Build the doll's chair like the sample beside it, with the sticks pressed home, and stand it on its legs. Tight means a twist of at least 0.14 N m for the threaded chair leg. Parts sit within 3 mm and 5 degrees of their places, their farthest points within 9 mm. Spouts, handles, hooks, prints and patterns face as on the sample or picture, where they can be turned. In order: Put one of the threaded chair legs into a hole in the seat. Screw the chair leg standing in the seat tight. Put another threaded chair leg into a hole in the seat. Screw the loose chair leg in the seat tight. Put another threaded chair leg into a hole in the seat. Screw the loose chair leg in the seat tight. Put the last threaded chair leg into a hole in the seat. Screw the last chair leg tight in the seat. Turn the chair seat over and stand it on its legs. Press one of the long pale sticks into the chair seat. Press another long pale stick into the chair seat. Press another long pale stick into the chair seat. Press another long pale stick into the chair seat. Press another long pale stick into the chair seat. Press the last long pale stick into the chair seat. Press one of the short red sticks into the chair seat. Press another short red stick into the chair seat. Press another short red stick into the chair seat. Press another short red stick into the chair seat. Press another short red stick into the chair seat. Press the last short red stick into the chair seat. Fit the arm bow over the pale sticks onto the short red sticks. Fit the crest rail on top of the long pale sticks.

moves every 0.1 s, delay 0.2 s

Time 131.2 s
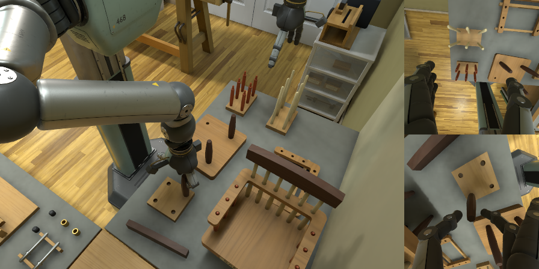C552 R495674348500600500442500582033t500473645i523602630m500525647r477603629e441565314 L569628435499600500447500415126t500576645i523426647m500426647r477426647e552535505

Rt500510500m500489500
Rt500505500m500494500
R499499501t500501500m500498499
Rt500512495i500500499m500480490r500497503
Rt500524488i500497502m500464478r500494505
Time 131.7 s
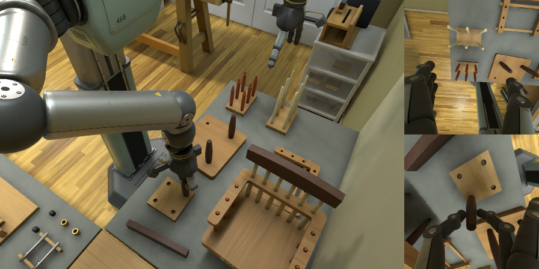C552 R494679347500600500443500582018t500481645i523601631m500517648r477603629e442569313 L569628435499600500447500415126t500576645i523426647m500426647r477426647e552534505

Rt500532482i500494505m500455468r500494505
Ri500495504m500456469r500494505
R499496501i500496503r500494505
R499492501i500496502r500494505
R499486501500499500500i500497502r500494504
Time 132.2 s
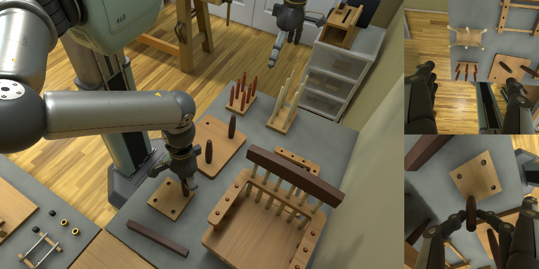C552 R494679347500600500443500582014t500483644i523593637m500514646r477596635e442569313 L569628435499600500447500415126t500576645i523426647m500426647r477426647e552534505

R500480503500497500500
R502476511500490500500r500497502
R504477521500481500500r500496503
R507483532500469500500
R509489541500460500500r500499501e532487515
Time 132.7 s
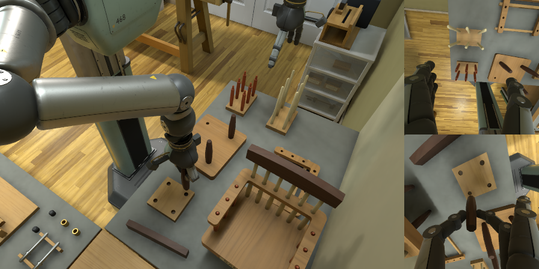C552 R495671349500600500437500578014t500483644i523587641m500514646r477589640e441565313 L569628435499600500447500415126t500576645i523426647m500426647r477426647e552534505

R510492546500455500500r500502499
R510494547500454500500
R510494548500454500500
R509494548500453500500e539491528
R509494547500453499500e537490531
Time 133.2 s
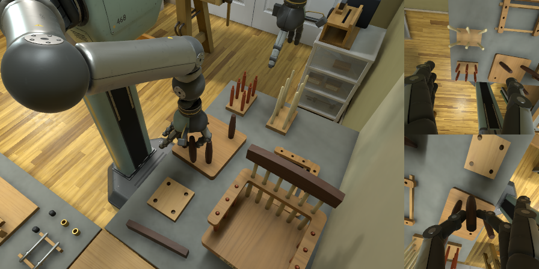C552 R500664373500600500400500506014t500483644i523587641m500514646r477588641e457559322 L569628435499600500447500415126t500576645i523426647m500426647r477426647e552535505

R510494547501453499500e534491532
R509495548501453500500
R509495547500453500500
R509494547500453499500
R509495544501455499500
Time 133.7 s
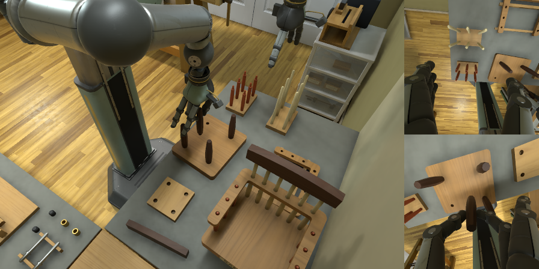C552 R506662399499600500433499425014t500483644i523587641m500514646r477589640e477554340 L569628435499600500447500415126t500576645i523426647m500426647r477426647e552534505

R507500538501461499500
R505505529500470499500
R502508517500482500500
R500509507500492500500
R499506501
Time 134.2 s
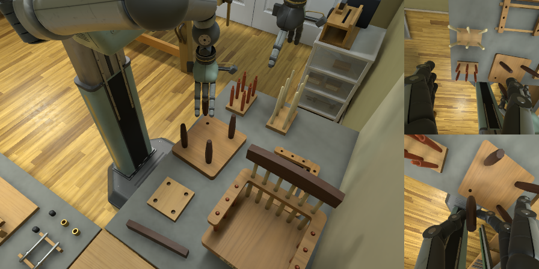C552 R510662419500600500498500400014t500483644i523587641m500514646r477589640e490552359 L569628436499600500447500415126t500576645i523426647m500426647r477426647e552534505

R498501500
hold
hold
hold
hold
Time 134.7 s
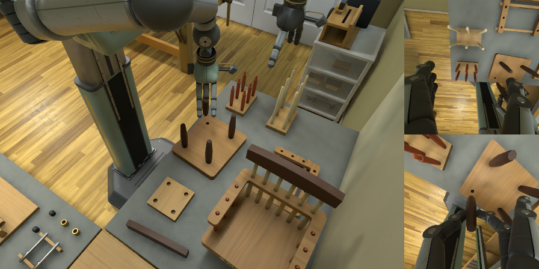C552 R510664420500600500502500400014t500483644i523587641m500514646r477589640e491554361 L569628435499600500447500415126t500576645i523426647m500426647r477426647e552534505

R499499499500499500500
R499499498
hold
hold
R498500500
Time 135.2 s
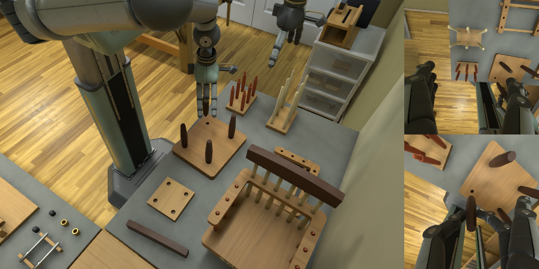C552 R511664420500600500503500400014t500483644i523587641m500514646r477589640e491553361 L569628436499600500447500415126t500576645i523426647m500426647r477426647e552534505

hold
R499503499
R501509498e502504502
R503514498
R503516498
R502513498
R500509498
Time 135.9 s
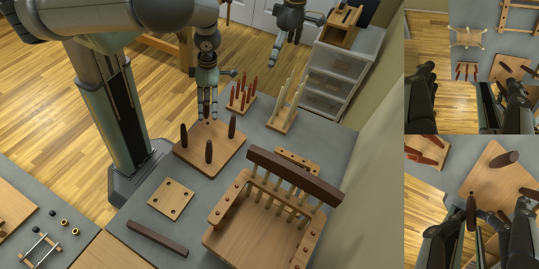C552 R511668419500600500503500400014t500483644i523587641m500514646r477589640e492555362 L569628436499600500447500415126t500576645i523426647m500426647r477426647e552534505

R499506500
R498505500
R498505500
R499506500
R499504500
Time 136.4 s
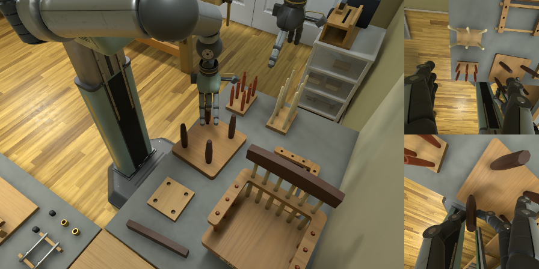C552 R512674419500600500503500400014t500483644i523587641m500514646r477589640e493559362 L569628436499600500447500415126t500576645i523426647m500426647r477426647e552534505

hold
hold
R498501499500522500500
R498501499501543500500
R498501498501550500500
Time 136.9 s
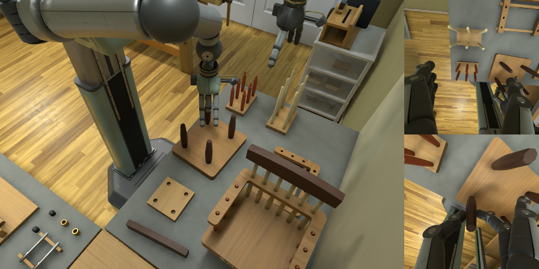C552 R512675419500600500503500400014t500483644i523587641m500514645r477589640e494560363 L569628436499600500447500415126t500576645i523426647m500426647r477426647e552534505

R498502499500551500500
R497502499500552501500e499513494
R497502499500551501500
R497502499500551500500
R497502499500552500500
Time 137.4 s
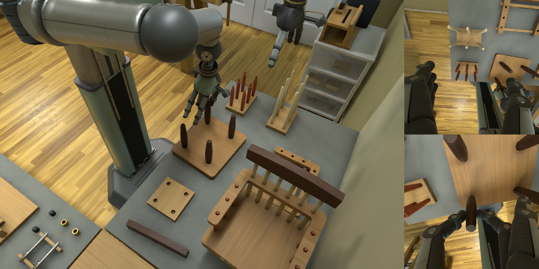C552 R512675419500600500424500435014t500483644i523587641m500514645r477589640e493567359 L569628436499600500447500415126t500576645i523426647m500426647r477426647e552535505

R497502500500552500500
R498502500500552501500e500513495
R498502500501551501500e499502500
R498502500500551500500e500500499
R498502500500552500500e499507498
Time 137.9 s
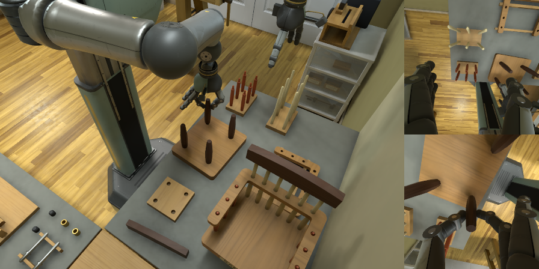C552 R512675419500600500403500525014t500483644i523587641m500514646r477589640e493574356 L569628436499600500447500415126t500576645i523426647m500426647r477426647e552534505

R498502500500551500500e500501499
R498502500500550500500e501497501
R499502500500552501500
R499502500501552501500e499501499
R499502500501551500500e500499500 Le500500497
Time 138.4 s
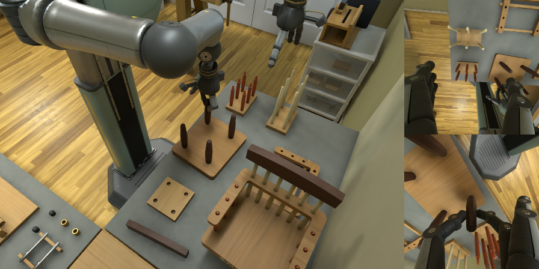C552 R512676419500600500455500590014t500483644i523587641m500514645r477589640e493574357 L569628435499600500447500415126t500576645i523426647m500426647r477426647e552535505

R499502500500550500500
R499502500500551500500e501500502
R499502500500551500500e501497502
R500502500500551501500
R500502499501551501500e498510496 Le500501499
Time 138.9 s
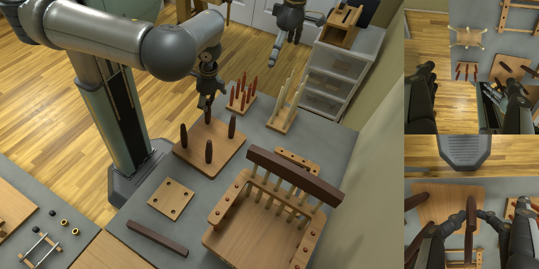C552 R512676420500600500549500587013t500483644i523587641m500514645r477589640e493574357 L569628436499600500447500415126t500576645i523426647m500426647r477426647e552534505

R500502499501547500500t500524488i500501499m500465480e499500499
R499501499500529500500t500508497m500487495
Rt500499500i500501500m500500501
R499501499500502500500
Rm500501500
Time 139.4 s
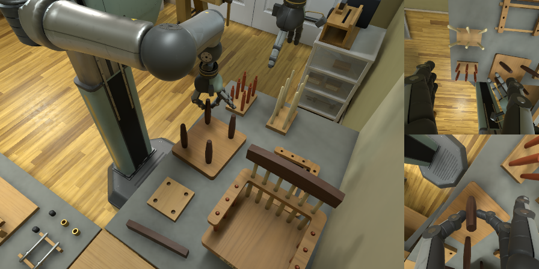C552 R512676420500600500599500515015t500482644i523585642m500515646r477589640e493575356 L569628436499600500447500415126t500576645i523426647m500426647r477426647e552535505

Rt500500499
R499499500t500498500i500499501m500502499
R499499500t500494500i500505497m500506499r500505497
Rt500493501i500510493m500507500r500507495
R499500500500493500500i500507495r500509493
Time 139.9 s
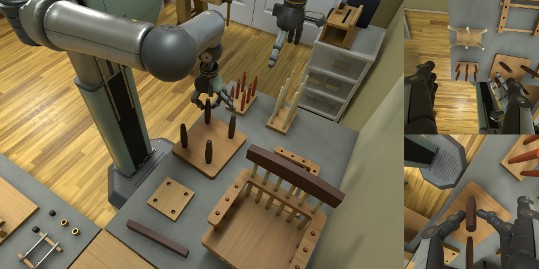C552 R512676419500600500599500513020t500480644i523587641m500517646r477589640e493575356 L569628436499600500447500415126t500576645i523426647m500426647r477426647e552535505

R498500500500474500500t500498501i500505496m500502501e501492503
R498501500500457499500i500505496r500507494
R498501500500449499500i500506494r500507494
R498501500500448499500i500506494e502487507
R498501500500448499500
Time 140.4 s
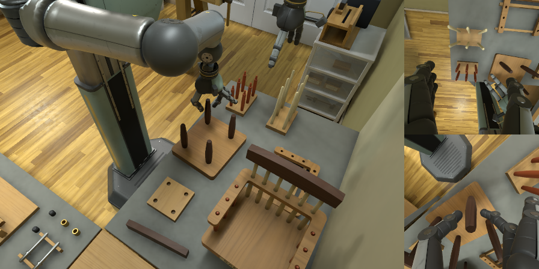C552 R513677420500600500588500547032t500474645i523596635m500524647r477597634e493573357 L569628436499600500447500415126t500576645i523426647m500426647r477426647e552535505

R498502500499448500500i500502498
R498502500499448500500
R498501500500449499500e501486507
R498501499500448499500i500502498
R498501499500448500500
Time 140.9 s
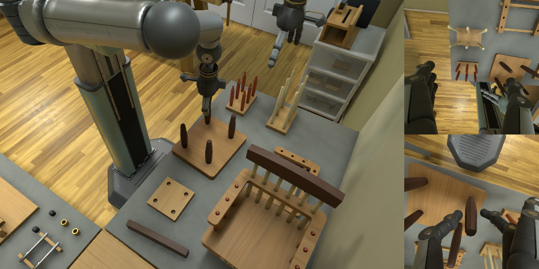C552 R512678420500600500510500600032t500474645i523597634m500524647r477603629e494566361 L569628436499600500447500415126t500576645i523426647m500426647r477426647e552534505

R498501500500449500500i500503497e501488509
R499501499500448499500
R499502499500448499500i500505496
R499502499500448499500e501487511
R498501499500448499500i500505496e501492509
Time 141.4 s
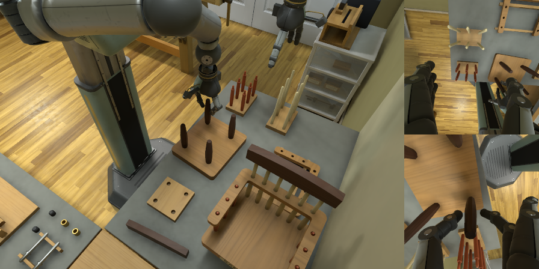C552 R512679420500600500430500571032t500474645i523595636m500524647r477603629e495559366 L569628436499600500447500415126t500576645i523426647m500426647r477426647e552534505

R499501499500449500500i500504496e500499501
R499502500500448500500i500504497e501505500
R499501499500448499500e501505500
R499501499500448499500e500502498
R499502499500448499500e500503499
